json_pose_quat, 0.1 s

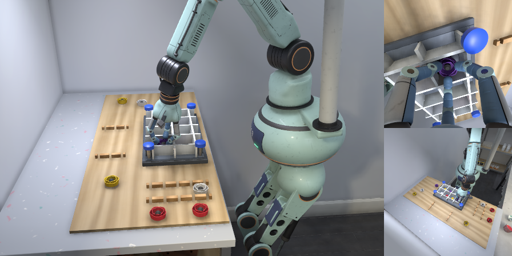R 424 115 70, 13 -14 -98, 69 -70 19, 27, tips 0 -21 146, 19 11 147, -19 11 147. Base. Camera 453 1255 685, -9 -89 -45, -99 11 0
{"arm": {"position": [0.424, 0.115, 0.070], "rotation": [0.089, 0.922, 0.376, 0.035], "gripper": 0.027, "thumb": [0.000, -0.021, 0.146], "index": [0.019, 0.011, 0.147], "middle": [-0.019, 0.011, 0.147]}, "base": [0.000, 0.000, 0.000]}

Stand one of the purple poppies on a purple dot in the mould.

{"arm": {"position": [0.424, 0.115, 0.067], "rotation": [0.089, 0.921, 0.377, 0.036], "gripper": 0.013, "thumb": [0.000, -0.017, 0.145], "index": [0.014, 0.008, 0.144], "middle": [-0.013, 0.008, 0.144]}}
